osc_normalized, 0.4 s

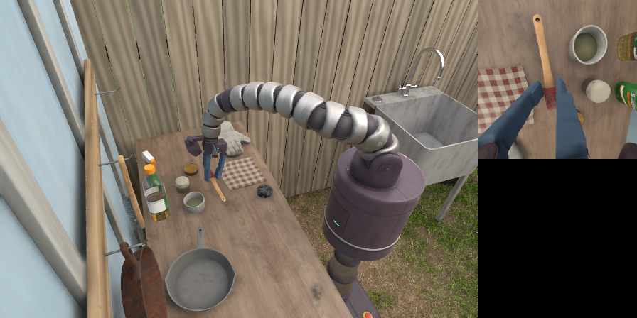R 533 -411 945, 15 16 -98, 98 13 17, 34. Camera 718 632 1967, -23 -72 -65, -95 30 0

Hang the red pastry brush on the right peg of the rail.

[-0.003, 0.001, 0.217, 0.062, -0.007, -0.095, 0.58]
